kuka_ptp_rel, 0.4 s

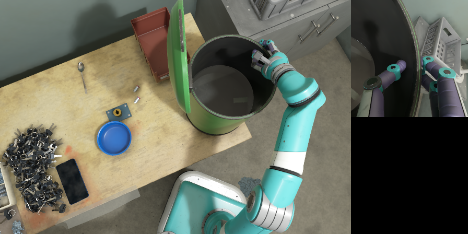R joints -3 21 68 23 56 -22, 604 137 326, 65 50 -57, 75 -27 61, 2, tips 0 -12 123, 10 9 122, -10 -1 121. Torso joints 402. Camera 198 233 1041, 18 8 -98, 37 -93 0

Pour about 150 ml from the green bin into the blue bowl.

PTP_REL {A1 1.04, A2 6.36, A3 -10.35, A4 -2.18, A5 4.97, A6 -0.55}
GRIP(0.0)
